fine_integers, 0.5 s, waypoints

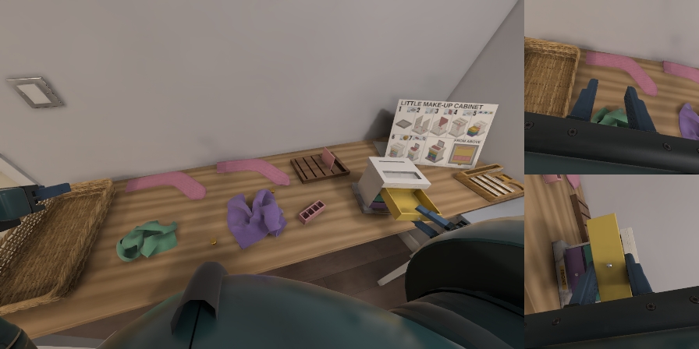R 278 -556 127, 96 28 0, 0 0 100, 36. L 465 355 301, 83 -8 -55, -10 -100 0, 38. Base. Head -15 44. Camera 109 -21 586, 69 -19 -69, -26 -97 0
27781,-55648,12669,10646,14111,14147,3559,46500,35522,30099,27236,-1295,14608,3772,0,0,0,-2609,7680

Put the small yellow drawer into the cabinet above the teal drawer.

28818,-55749,12587,10707,14054,14094,0,46495,35514,30108,27235,-1297,14610,3772,-2,-6,-1,-2589,7676
